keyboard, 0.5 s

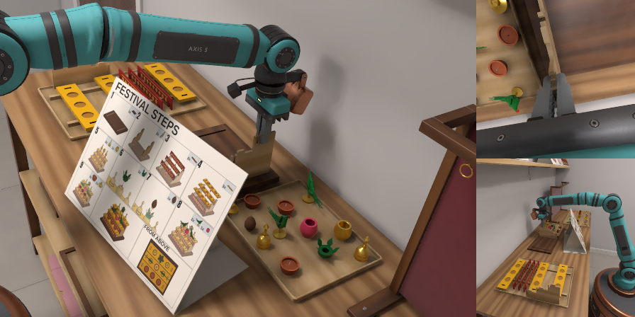R 121 649 989, 0 100 0, -53 0 85, 5. Base. Camera 1543, 6 59 81, 100 -10 0

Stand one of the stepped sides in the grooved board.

> f4 x5
